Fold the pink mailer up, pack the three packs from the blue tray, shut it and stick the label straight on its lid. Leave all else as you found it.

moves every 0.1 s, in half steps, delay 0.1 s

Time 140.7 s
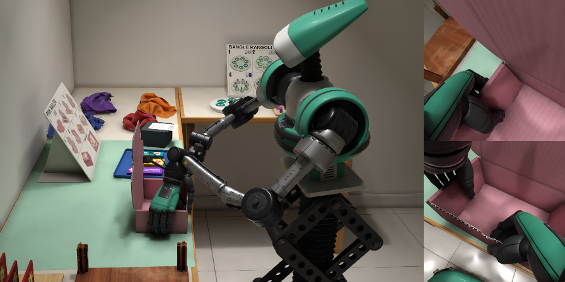C520 R486711678532587462405527483000t515542624i521555625m504555624r487553621l473553609e529662779 L467711644499599517539485591015t516468622i522436625m505442623r487439622l473437609e540674604

L492498494519500492500t505470485i498527489m500509497r500506500l500506500
L495496495515500494500
Lt504469484m500509497r500505500l500505500
Lt503467483i500525489r500504500l500504500
hold
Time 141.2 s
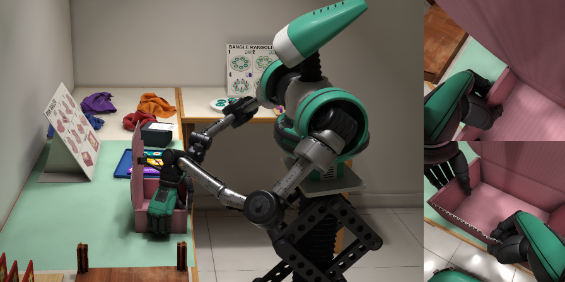C520 R486711678532587462405527483000t515542624i521555625m504555624r487553621l473553609e530662779 L466711643504596528537473589005t518463622i521440625m504446622r487445622l473443609e541674603

hold
hold
L498500502495502503500t502467482m501508497
L499500504487502507500
L499502504483500508500
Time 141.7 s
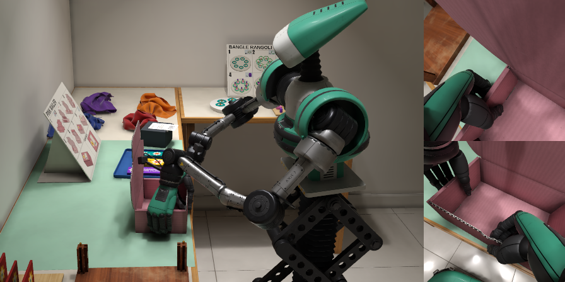C520 R486711678532587462405527483000t515542624i521555625m504555624r487553621l473553609e530662779 L466711643503597524538476590004t518462622i520440625m503446623r487447622l473445609e541674603

L499504504483500508500
L499506506483500508500i500526488m501508496
L499508506483502508500
hold
L498508502497500503500t502469483m502509495
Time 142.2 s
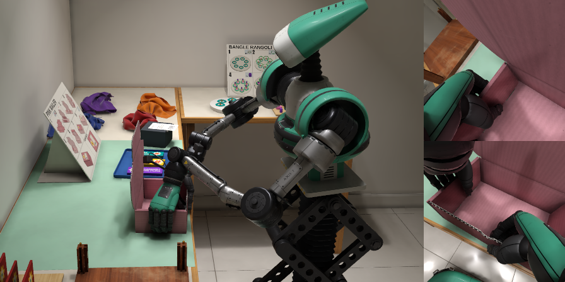C520 R486711678532587462405527483000t515542624i521555625m504555624r487553621l473553609e530662779 L466711644497600509539493592003t518461622i519440625m503446623r487447622l473445609e539673605

hold
hold
hold
Lt500484493i501514495m500505497
Lt499500500i499500500m499500500
Lt500501500i500499500m500499500r500499500l500499500
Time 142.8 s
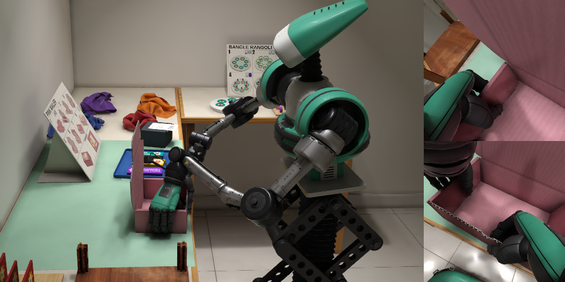C520 R486711678532587462405527483000t515542624i521555625m504555624r487553621l473553609e530662779 L466711644496600509538493592004t518461622i520440625m505446623r487447622l473445609e539674605

Lt500501500i499499500m500498501r500498500l500498500
Lt500501499i500498499m500498500r500497500l500497500
Lt500502500i500498500m500497500r500496500l500496500
Lt499510501i501492499m500489500r500491499l500488500
Lt498515502i502488500m500486501r500487500l498486500
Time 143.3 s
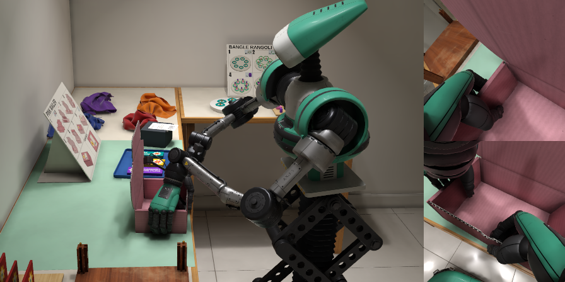C520 R486711678532587462405527483000t515542624i521555625m504555624r487553621l473553609e530662779 L466712644496600509539493592010t518464622i519437625m505443623r487444622l473442609e539674605

L500500500t498511502i502492500l499489500
Li501498500m499495501r500491500l500493500
Lt499501501r500495500
hold
hold
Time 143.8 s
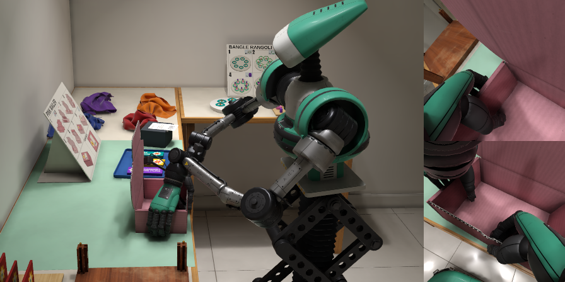C520 R486711678532587462405527483000t515542624i521555625m504555624r487553621l473553609e530662779 L466712644496599509539493592034t516477624i521428625m504429625r487429621l472427610e540674605

hold
hold
hold
L502498500
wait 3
Rt501537479i498477488 L498466500502502498500t500496500i500503501m500504501r500504500l500504500e488488492
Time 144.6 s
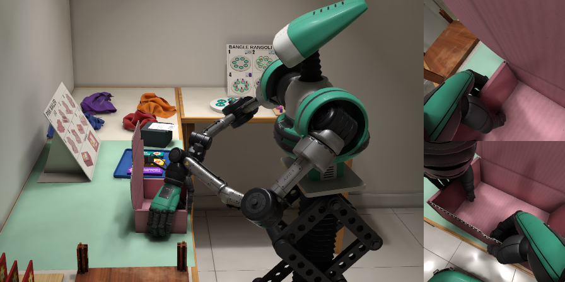C520 R486711678532587462405527483000t515542624i521555625m504555624r487553621l473553609e530662779 L466712644496599509539493592034t515478625i521428625m504429625r487428622l473427610e540674605

L498432500505506497500e481480488
L496416499515512493500t500499500i500501500m501500500e482476484
R502508502 L495428495522518487500t500493499i500503499m500502499
L491444478527522484500t500499500i500502500m500501500
L492462465525522484500m500501500
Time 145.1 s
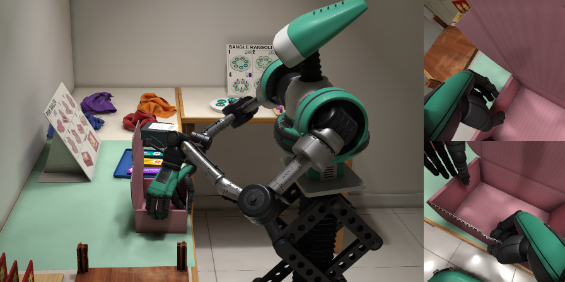C520 R486711678532587462405527483000t515542624i521555625m504555624r487553621l473553609e530662779 L466697644503598520547481586025t515472624i521432625m504432625r487432621l473430610e537670602

L495480468518516490500
hold
hold
L498500502
hold
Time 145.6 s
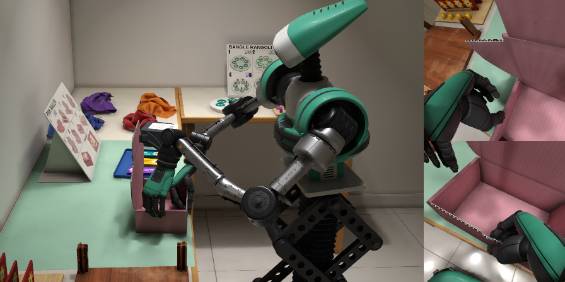C520 R486711678532587462405527483000t515542624i521555625m504555624r487553621l473553609e530662779 L466693639511595530553469579026t515473625i521433626m504433625r487432621l473430610e538668597

L498506500
L498516498
L500524500
L500522500
L500518500
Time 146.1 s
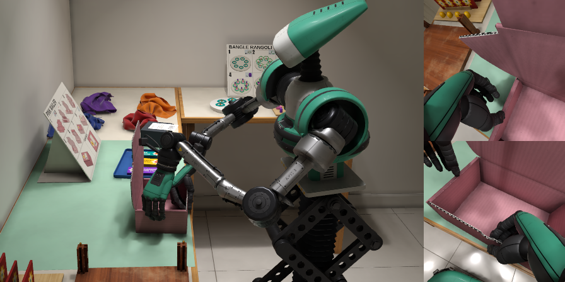C520 R486711678532587462405527483000t515542624i521555625m504555624r487553621l473553609e530662779 L465696639510595530553469579026t515474625i521433626m504433625r487432621l473430610e539669597

L500520500
L500524500t500499500
hold
hold
Lt500496500
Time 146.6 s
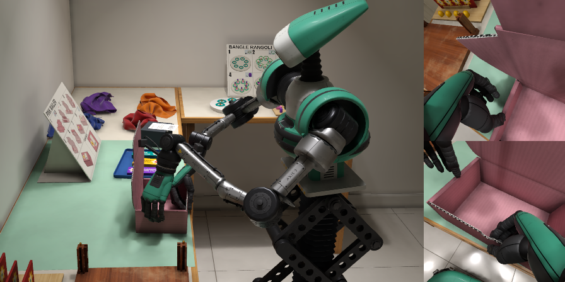C520 R486711678532587462405527483000t515542624i521555625m504555624r487553621l473553609e530662779 L465696639510594531553468579029t515477625i521433626m504433625r487432621l473430610e539669597

Lt500495499
hold
L503524503t500494499
L502526502
Lt501493500
L504526501
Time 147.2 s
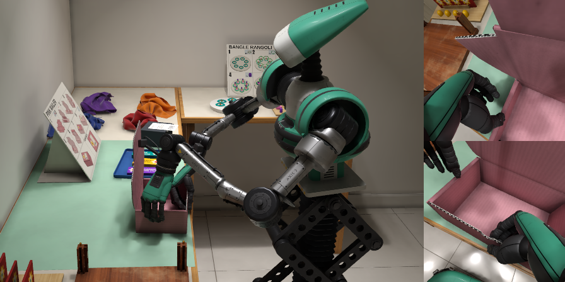C520 R486711678532587462405527483000t515542624i521555625m504555624r487553621l473553609e530662779 L465696639510594532553468579029t514476624i521433626m504433625r487432621l473430610e539670597

Lt501492500
hold
Lt501492499
R502506502501498496500t500520492i499488495m501493497r500498499 L502518502t501497499i500495500m500495500r500495500l500495500
R504504501500498502500t499500500i500499500m500499500r500499500 L502500502t502498499
R506502501501500506500t500499500i500501500m500501500r500501500l500501500 L502480502t501499499
R509502502502500508500t499499500i500501500m499502500r500502500l500502500 L502460502
R509502502502500508500t500499500i500502500m500503500r500503500l500503500 L504454491505500511500t499503500
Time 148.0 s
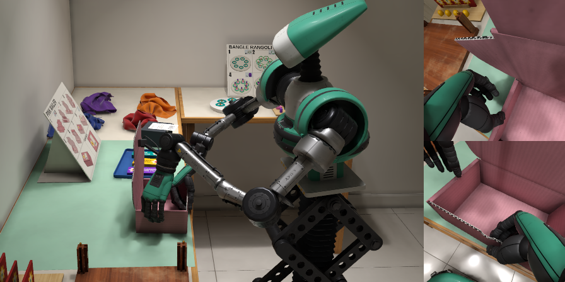C520 R486711678529588462404524483001t515540625i522556625m504555624r487553621l473553609e530662780 L465695639511594531552468579031t516474624i521428626m504428625r487428622l473426610e539669597

R509502502500500510500t500498500i500503500m500503500r500504500l500504500 L510464471517502529500t499504501
R506502501501500512500t500490500i500510500m500509501r500506500l499511500 L514474456527502545500e584526419
R506502499501500512500t500484500i500517500m500514501r500514501l498515500 L517476451532502550500t500502500
R505476497500500508500t500481500i499520500m500516501r500521501l500515500 L516478453534502550500t500501500
R501432496499500504500t500481500i499518500m500517500r500528501l501517500e485480506 L512480454532502550500
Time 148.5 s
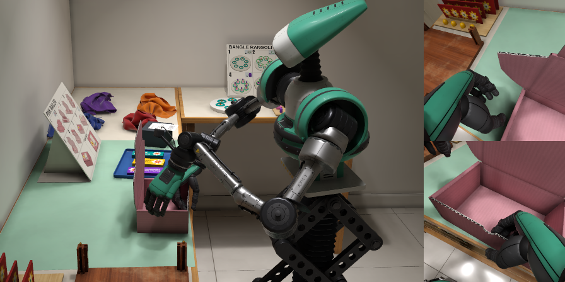C520 R488711678520590462403515483020t515531625i522567625m504565625r487559620l472565610e533662781 L467686633486589543561473574036t515478625i521428626m504428625r487427622l473426610e552673585

R496398501t500481500i499516500m500518500r501524500l500520499e474466510 L508478455532504552500
R495388513t500481500i500515500m500519500r500519500l501517499 L505476458532504552500
R491408541m500512500r500510500l501510498 L499476459532502550500
R483440576i500504500 L491476463532502550500
R475472604502508498500l500503499 L488476466532502552500
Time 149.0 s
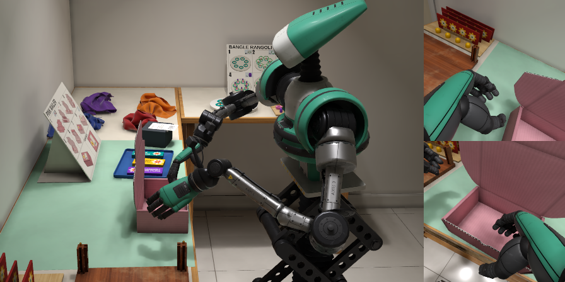C520 R487690681518591462402513483075t515503625i521593625m504593626r488594621l473591608e529654785 L468679624454561564574486566036t515479624i521428626m504428625r487427622l473426610e582674574

R473490615507526496500l499504499 L484476467534502552500
R473496615511544493500r500500501 L485484473528500541500
R475496613514556491500 L492494481
R473498613516564490500
R469502614518566490500r500499500
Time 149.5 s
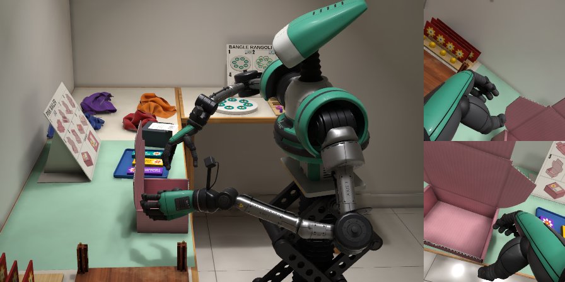C520 R479686708512592464402516510078t515500625i521593625m504594626r488595622l472595607e540637798 L465673617439526575578500563036t515479624i521428626m504428625r487427622l473426610e594676576

R464508611518566490500 L498502500500500500500
R457514606518566490500 L498500500
R452520603519566492500
R448524602519566492500
R448526602518568490500e466534479
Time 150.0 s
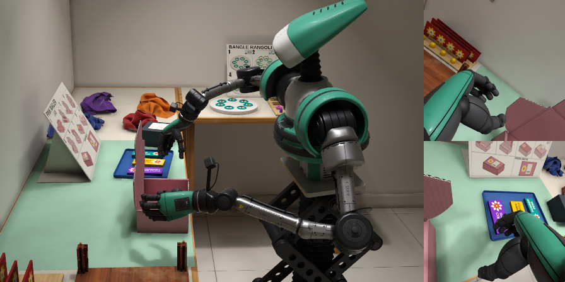C520 R468688736501597474425518564078t515500625i521593625m504594626r488594622l472595607e541635799 L465673617439526575578500563036t515479624i521428626m504428625r487427622l473426610e594676576

R447526600518568490500
R447524600519566492500
R447526600519566492500
R445526601519566492500
R445526599518566490500
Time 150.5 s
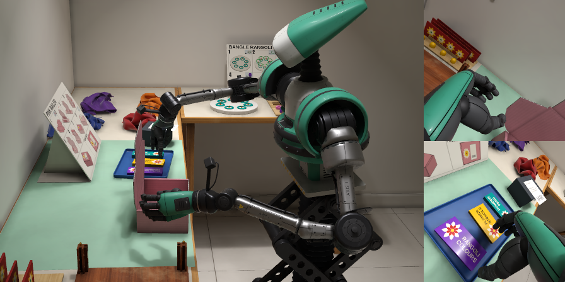C520 R452694764497600491480508598078t515500625i521593625m504594626r488594622l472595607e529645789 L465673617439526575578500563036t515479624i521428626m504428625r487427622l473426610e594676576

R458522577515554493500
R478512540
hold
R500498498502500502500
hold
